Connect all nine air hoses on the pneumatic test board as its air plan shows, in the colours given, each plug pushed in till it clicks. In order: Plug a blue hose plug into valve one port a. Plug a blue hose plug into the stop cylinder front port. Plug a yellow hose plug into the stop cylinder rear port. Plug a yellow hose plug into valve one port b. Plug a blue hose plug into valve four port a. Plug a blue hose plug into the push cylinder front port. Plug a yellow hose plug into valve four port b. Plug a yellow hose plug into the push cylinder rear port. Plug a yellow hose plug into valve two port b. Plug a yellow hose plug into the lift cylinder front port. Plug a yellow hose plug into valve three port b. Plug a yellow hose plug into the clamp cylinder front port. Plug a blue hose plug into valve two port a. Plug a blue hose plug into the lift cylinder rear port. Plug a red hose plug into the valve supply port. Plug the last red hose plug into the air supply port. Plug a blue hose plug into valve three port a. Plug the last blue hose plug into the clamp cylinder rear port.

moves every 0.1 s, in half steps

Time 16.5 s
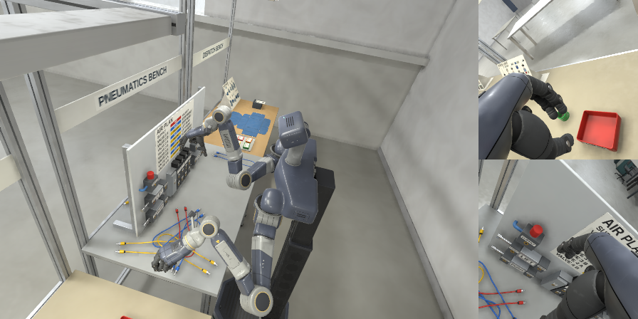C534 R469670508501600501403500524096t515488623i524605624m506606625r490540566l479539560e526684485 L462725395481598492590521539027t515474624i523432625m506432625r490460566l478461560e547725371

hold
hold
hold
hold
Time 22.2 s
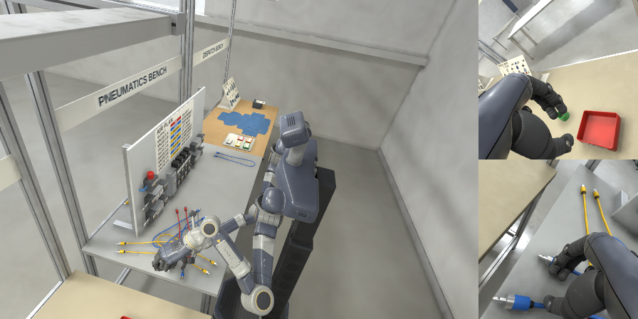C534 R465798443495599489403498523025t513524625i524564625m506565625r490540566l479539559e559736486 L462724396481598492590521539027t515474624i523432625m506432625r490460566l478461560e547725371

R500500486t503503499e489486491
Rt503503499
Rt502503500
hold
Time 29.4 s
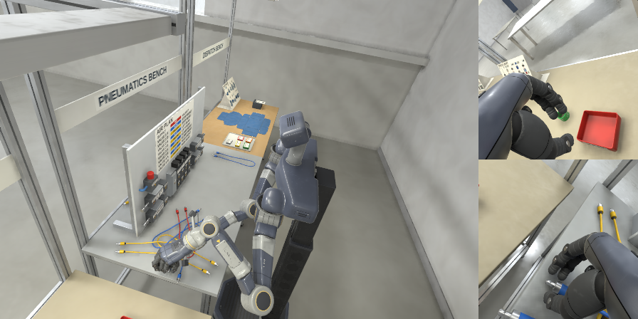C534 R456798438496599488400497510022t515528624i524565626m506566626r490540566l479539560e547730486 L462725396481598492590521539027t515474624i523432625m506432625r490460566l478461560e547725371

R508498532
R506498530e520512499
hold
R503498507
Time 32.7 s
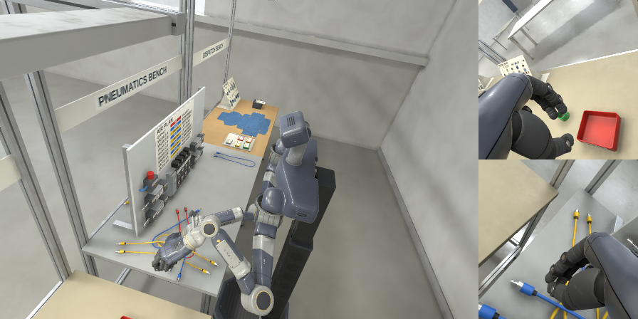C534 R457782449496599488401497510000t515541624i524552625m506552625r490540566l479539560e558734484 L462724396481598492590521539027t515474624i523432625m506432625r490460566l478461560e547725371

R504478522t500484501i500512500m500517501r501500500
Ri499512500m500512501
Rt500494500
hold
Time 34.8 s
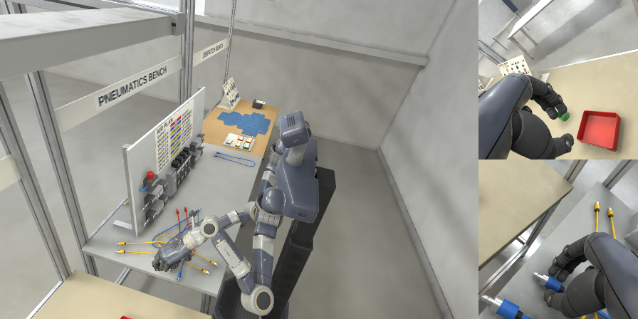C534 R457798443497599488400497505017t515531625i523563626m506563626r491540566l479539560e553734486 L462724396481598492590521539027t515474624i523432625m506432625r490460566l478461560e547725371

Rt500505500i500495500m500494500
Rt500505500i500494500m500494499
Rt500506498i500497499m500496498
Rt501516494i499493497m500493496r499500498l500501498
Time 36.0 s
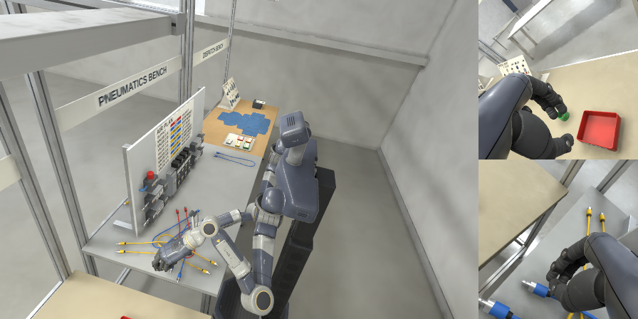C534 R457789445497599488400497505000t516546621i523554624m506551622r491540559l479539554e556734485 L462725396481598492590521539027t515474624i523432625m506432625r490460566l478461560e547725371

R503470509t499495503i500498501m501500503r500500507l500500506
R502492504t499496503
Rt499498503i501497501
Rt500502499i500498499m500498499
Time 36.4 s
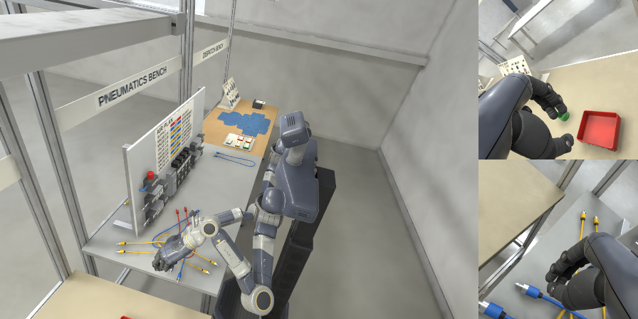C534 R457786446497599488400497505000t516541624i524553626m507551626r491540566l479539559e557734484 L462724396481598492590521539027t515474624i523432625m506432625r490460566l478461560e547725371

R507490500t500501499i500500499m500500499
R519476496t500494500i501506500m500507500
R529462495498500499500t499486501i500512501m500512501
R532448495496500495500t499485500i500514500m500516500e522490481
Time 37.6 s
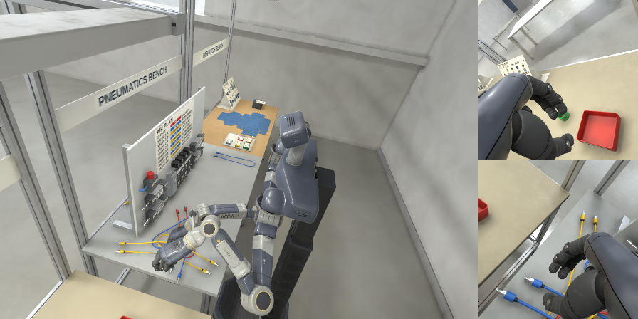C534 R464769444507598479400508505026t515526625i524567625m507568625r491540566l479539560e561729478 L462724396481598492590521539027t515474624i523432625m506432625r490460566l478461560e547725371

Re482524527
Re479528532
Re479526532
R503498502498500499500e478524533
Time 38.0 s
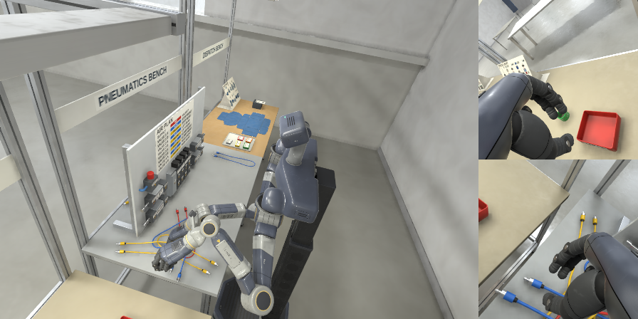C534 R464768444507598479400508505026t515526625i524567625m507568625r491540566l479539560e557734485 L462724396481598492590521539027t515474624i523432625m506432625r490460566l478461560e547725371

Re476522532
Re476518532
Re476516532
Re475512531
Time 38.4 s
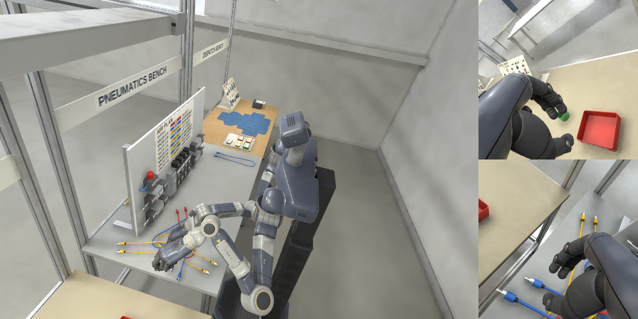C534 R464768444507597479401509505026t515526625i524567625m507568625r491540566l479539560e552739492 L462724396481598492590521539027t515474624i523432625m506432625r490460566l478461560e547725371

Re478508526
hold
hold
hold
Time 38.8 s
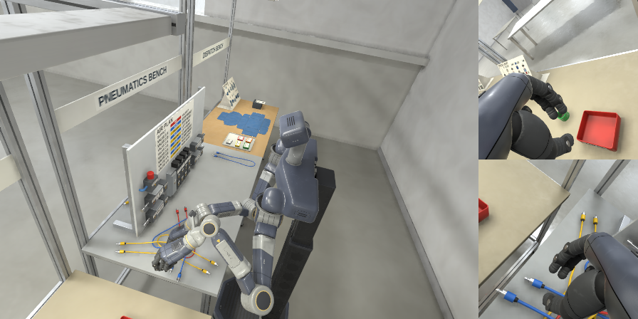C534 R464768444508597479401509505026t515526625i524567625m507568625r491540566l479539560e550740496 L462724396481598492590521539027t515474624i523432625m506432625r490460566l478461560e547725371

R515526496506500509500
R527554489512498515500
R529558488512498515500
R524546489509500511500
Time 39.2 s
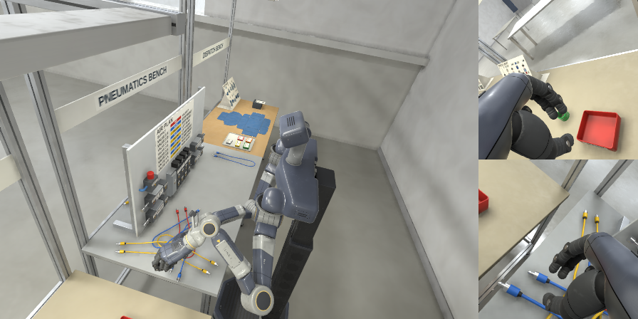C534 R467776443501599484400502505026t515526625i524567625m507568625r491540566l479539560e554744498 L462724396481598492590521539027t515474624i523432625m506432625r490460566l478461560e547725371

R515526496506500506500
R506508499
hold
hold
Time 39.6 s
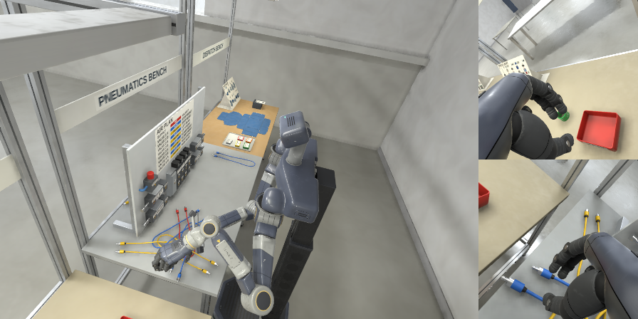C534 R469781441497599488400498505026t515526625i524567625m507568625r491540566l479539560e556745499 L462724396481598492590521539027t515474624i523432625m506432625r490460566l478461560e547725371

R503522485
R500546467
R499556461500498500500
R499552468
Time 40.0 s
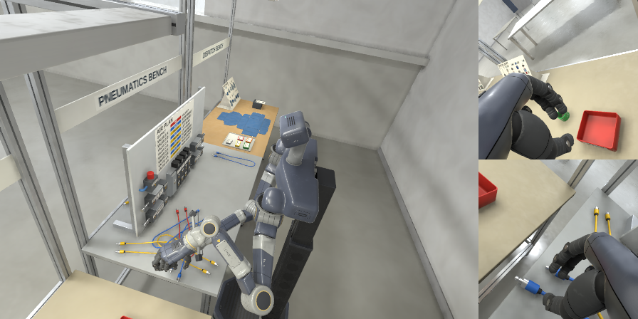C534 R469789436498599488400498504026t515526625i524567625m507568625r491540566l479539560e554743496 L462724396481598492590521539027t515474624i523432625m506432625r490460566l478461560e547725371

R502548479
R503538492
R503528499499500502500
R502520501
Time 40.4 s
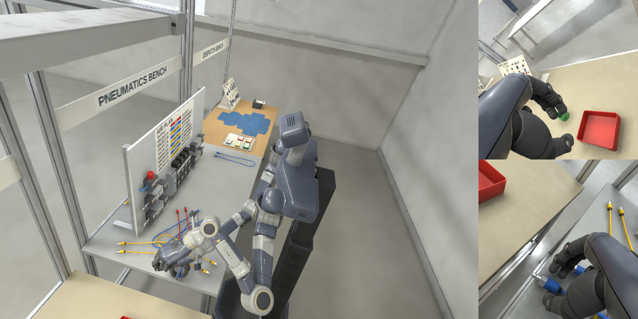C534 R469799433497599488400498504026t515526625i524567625m507568625r491540566l479539560e552741495 L462724396481598492590521539027t515474624i523432625m506432625r490460566l478461560e547725371

R502510501
R503504502
hold
hold
R503502502t501505500i500497500m500496500
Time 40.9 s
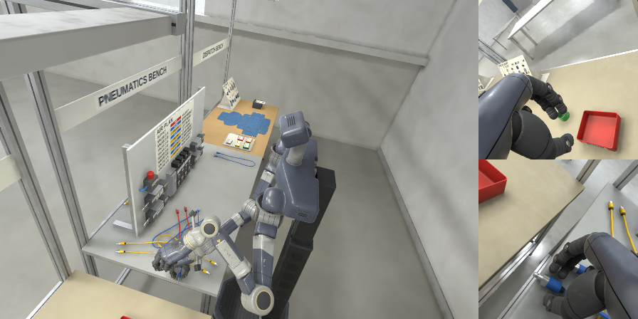C534 R469799432497599488400498504027t514526625i524567625m507567625r491540566l479539560e551741495 L462724396481598492590521539027t515474624i523432625m506432625r490460566l478461560e547725371

R503500502t501506500i500496500m500495500
Rt501506500
Rt500505500i500496500m500495500
Rt500505500i500496500m500495500
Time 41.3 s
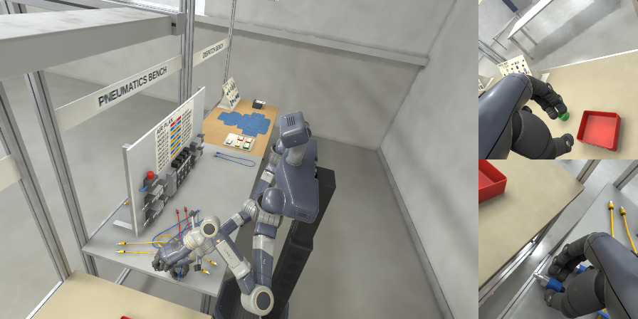C534 R469799432497599488400498504016t515532625i524563625m507562625r491540566l479539560e551741495 L462725396481598492590521539027t515474624i523432625m506432625r490460566l478461560e547725371

Rt500505500i500496500m500495500
Rt500500499i500496500m500498500
R502498504t500507498i499498499m499498499
R503486507t501517494i498494498m499493497r500500498l500500498
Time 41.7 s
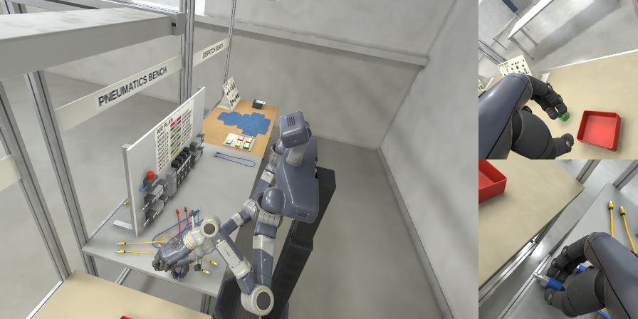C534 R469799433497599488400498504012t515532625i524560625m507559625r491540566l479539560e551741495 L462724396481598492590521539027t515474624i523432625m506432625r490460566l478461560e547725371

R503468509t503526490i498491496m499490495r500500497
R503444514t503526490i498489496m499488495l501500497
R503432517t503524490i498488496m499488494r500500497
R504454512r500500497l501500498
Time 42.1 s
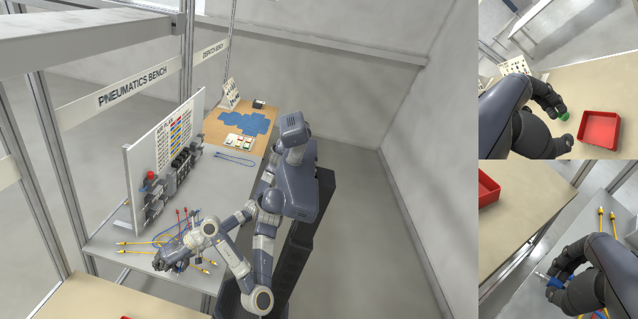C534 R469789435497599488400497504009t515536624i523560625m505559625r491540563l479539557e554743497 L462724396481598492590521539027t515474624i523432625m506432625r490460566l478461560e547725371

Rm500488494l500500498
R502498501r499500497l500500498
hold
Rr500500497l500501498
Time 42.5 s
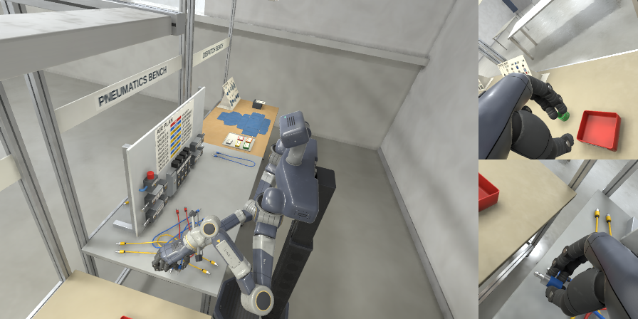C534 R469787436497599488400498504009t515536624i523560625m506559625r490540560l479540554e554743496 L462724396481598492590521539027t515474624i523432625m506432625r490460566l478461560e547725371

R503498502
hold
Rt502523490r500501499l500501498e486500510
R502498501e476502518
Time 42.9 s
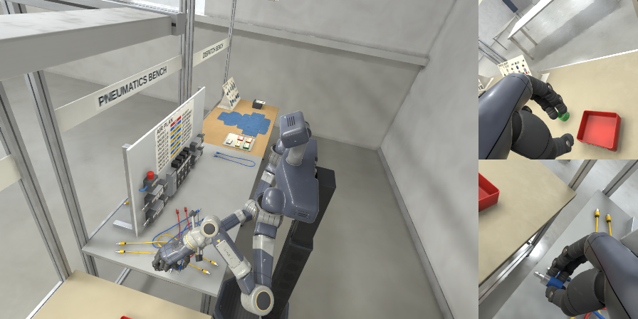C534 R469787435497599488400498504009t515536624i523560625m506559625r491540558l479541553e553743497 L462724396481598492590521539027t515474624i523432625m506432625r490460566l478461560e547725371

Re474500521
Rr499501499l500501499e474500521
Re475498519
Re475496519
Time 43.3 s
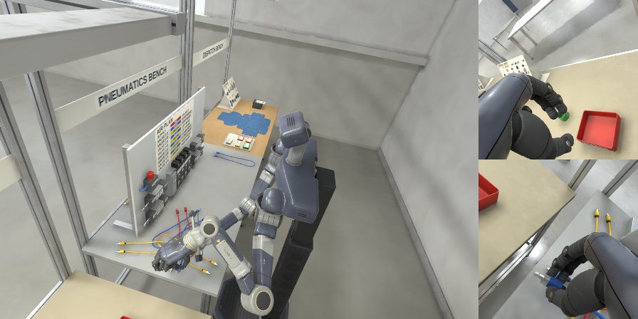C534 R469787436497599488400498504009t515536624i523560625m506559625r490541557l478542551e547743502 L462725396481598492590521539027t515474624i523432625m506432625r490460566l478461560e547725371

Rt502523491r500502499e473494518
R502492504497500501500e477496521
R504464512488504504500e494510527
R507434522478508507500
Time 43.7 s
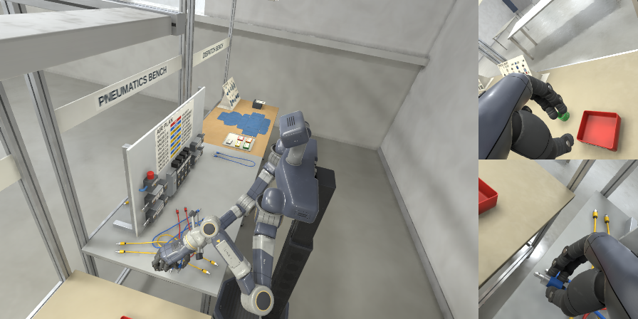C534 R469784436495599484400496506009t515535624i523560625m506559625r490543556l478542551e544744508 L462725396481598492590521539027t515474624i523432625m506432625r490460566l478461560e547725371

R511416527473510508500
R510410528470510509500
R510408528471510512500
R508410527471510512500
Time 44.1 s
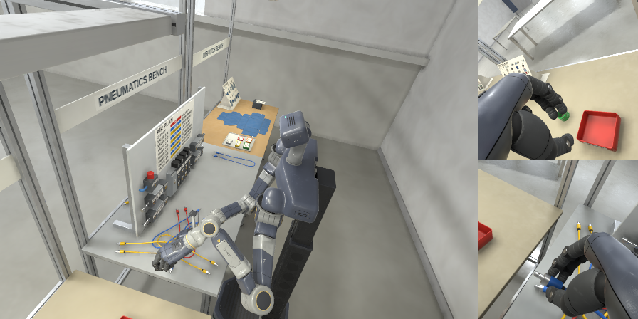C534 R470765441486592464401491514009t515535624i523560625m506559625r490543556l478542551e549750515 L462724396481598492590521539027t515474624i523432625m506432625r490460566l478461560e547725371

R508412527471508512500
R508412527471508514500
R508410527471508514500
R509412525471506514500
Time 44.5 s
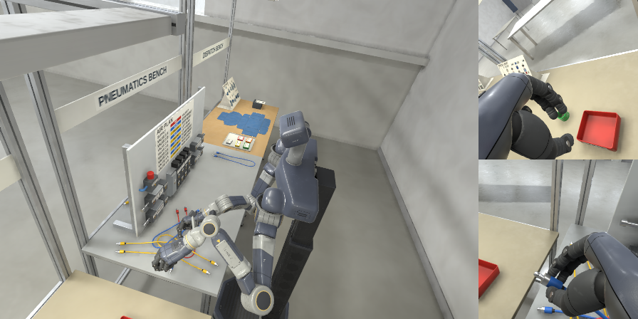C534 R471745446474580446404485523009t515535624i523560625m506559625r490543556l478542551e552752518 L462724396481598492590521539027t515474624i523432625m506432625r490460566l478461560e547725371

R509414525473506516500
R509414525475506517500
R509412525475506517500
R511414527476506515500
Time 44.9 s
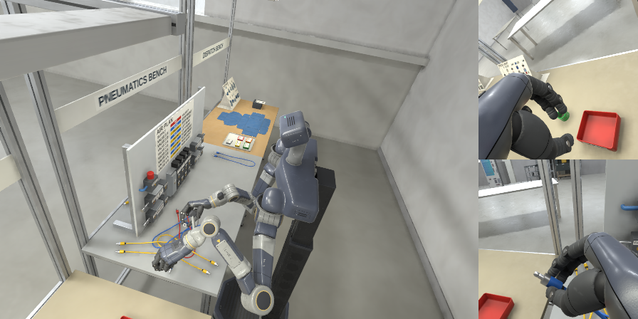C534 R472725451463564433407479531009t515535624i523560625m506559625r490543556l478542551e554754520 L462724396481598492590521539027t515474624i523432625m506432625r490460566l478461560e547725371

R510412528476506515500
R511410531476506515500
R510410535478506514500
R509412537481506511500
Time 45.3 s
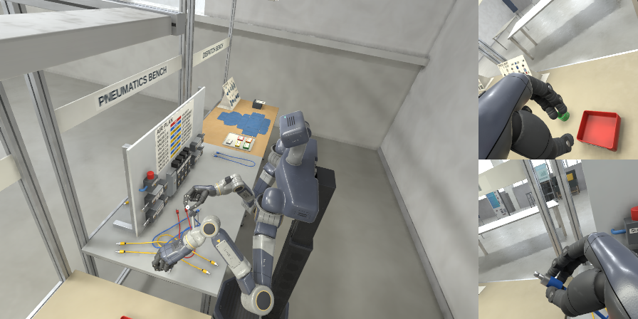C534 R474705458453547425411475539009t515535624i523560625m506559625r490543556l478542551e553753519 L462724396481598492590521539027t515474624i523432625m506432625r490460566l478461560e547725371

R510414540483508508500
R510414543486508507500
R511414545487508506500
R510416547488508504500
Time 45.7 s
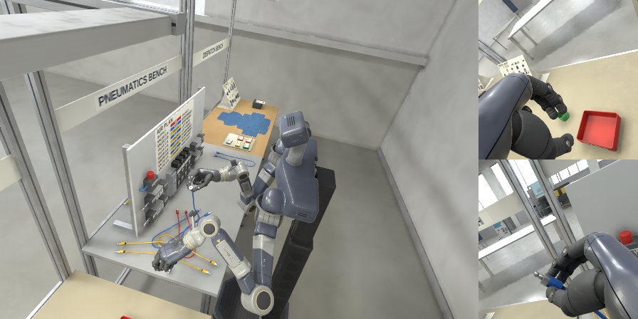C534 R475686467447535423415476548009t515535624i523560625m506559625r490543556l478542551e546748515 L462724396481598492590521539027t515474624i523432625m506432625r490460566l478461560e547725371

R510416550489508502500
R512416551490508501500
R512416551490508501500
R510416550489508502500
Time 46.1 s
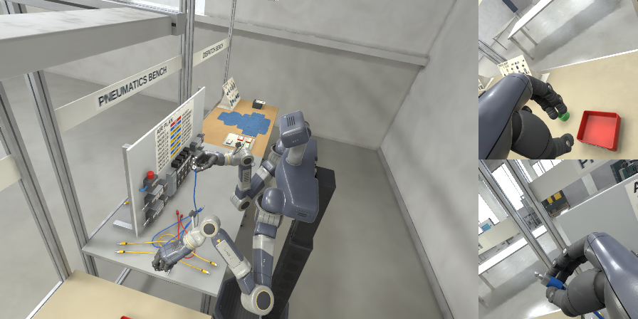C534 R476670476442529424418479554009t515535624i523560625m506559625r490543556l478542551e534737509 L462724396481598492590521539027t515474624i523432625m506432625r490460566l478461560e547725371

R510416550489510502500
R512416551489510502500
R512418551491510503500
R512418551491510503500
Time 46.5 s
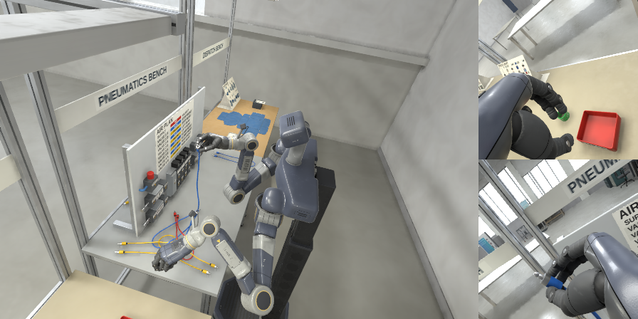C534 R478649488436521426423483562009t514535624i523560625m506559625r490543556l478542551e523721504 L462724396481598492590521539027t515474624i523432625m506432625r490460566l478461560e547725371

R510416550491510503500e458416498
R510416550491508503500e462414503
R512416551491508503500e469416503
R512416551489510502500e475418505
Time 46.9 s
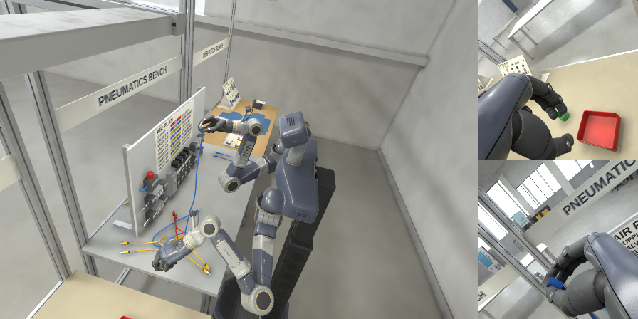C534 R479631499431514429428486568009t514535624i523560625m506559625r490543556l478542551e515702504 L462725396481598492590521539027t515474624i523432625m506432625r490460566l478461560e547725371

R512416551488510504500
R513416549489510505500
R513418549489510505500
R512418551489510505500
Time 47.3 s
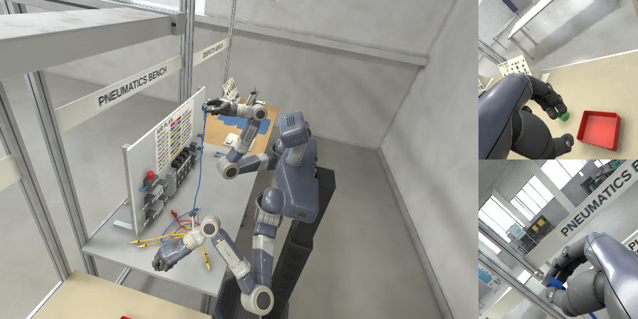C534 R481615508426508433433489573009t514535624i523560625m506559625r490543556l478542551e512683506 L462724396481598492590521539027t515474624i523432625m506432625r490460566l478461560e547725371

R510420550491510506500
R511426545492510504500
R510454528493506503500
hold
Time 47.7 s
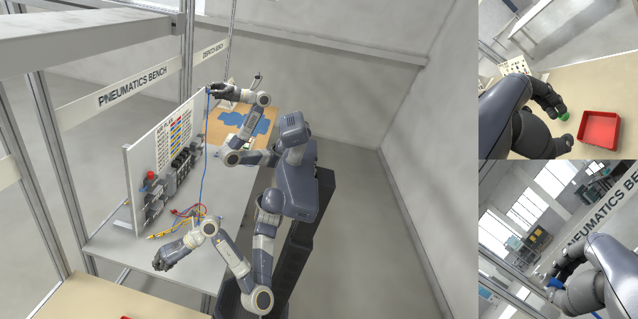C534 R482598518421501438438493578009t514535624i523560625m506559625r490543556l478542551e512670510 L462724396481598492590521539027t515474624i523432625m506432625r490460566l478461560e547725371

hold
hold
hold
hold
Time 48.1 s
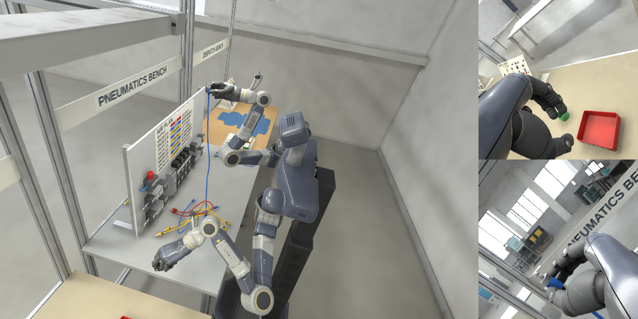C534 R482598518421501438438493578009t514535624i523560625m506559625r490543556l478542551e512670510 L462725396481598492590521539027t515474624i523432625m506432625r490460566l478461560e547725371

hold
hold
R505500503
hold
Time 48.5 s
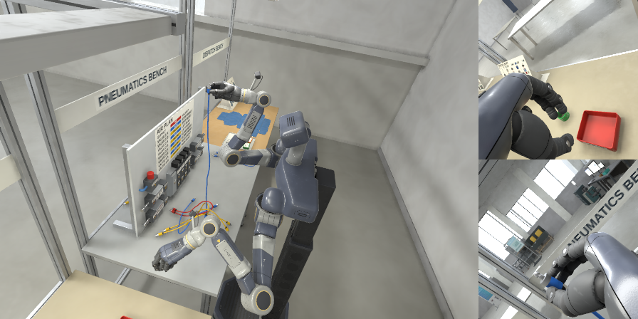C534 R482598518421501438438493578009t514535624i523560625m506559625r490543556l478542551e512670510 L462724396481598492590521539027t515474624i523432625m506432625r490460566l478461560e547725371

Rt503523491m499487493
hold
hold
hold
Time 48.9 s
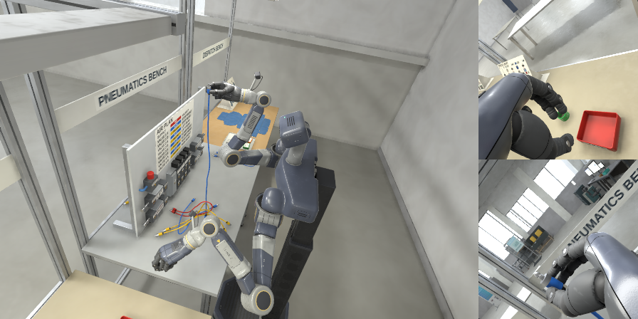C534 R482598518421501438438493578009t514535624i523560625m505559625r490543556l478542551e512670510 L462724396481598492590521539027t515474624i523432625m506432625r490460566l478461560e547725371

hold
hold
hold
hold
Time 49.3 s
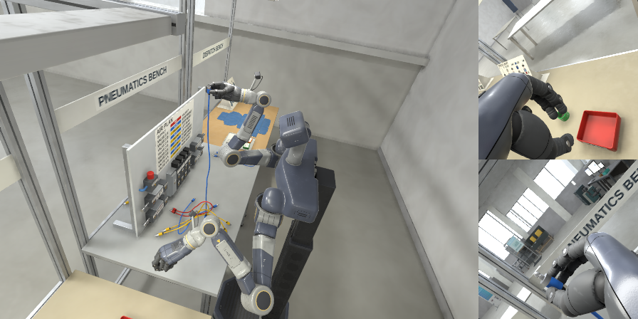C534 R482598518421501438438493578009t514535624i523560625m505559624r490543556l478542551e512670510 L462724396481598492590521539027t515474624i523432625m506432625r490460566l478461560e547725371

hold
hold
hold
hold
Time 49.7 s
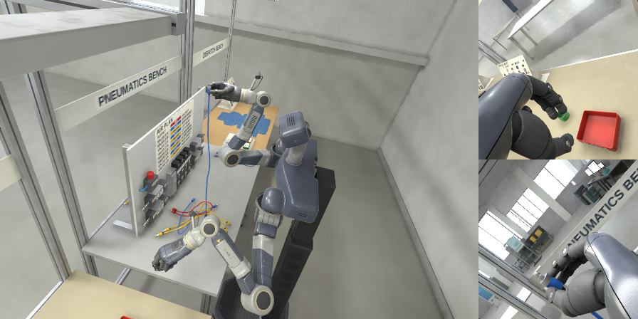C534 R482598518421501438438493578009t514535624i523560625m505559624r490543556l478542551e512670510 L462724396481598492590521539027t515474624i523432625m506432625r490460566l478461560e547725371

hold
hold
hold
Rt502523491i499488495m500488494
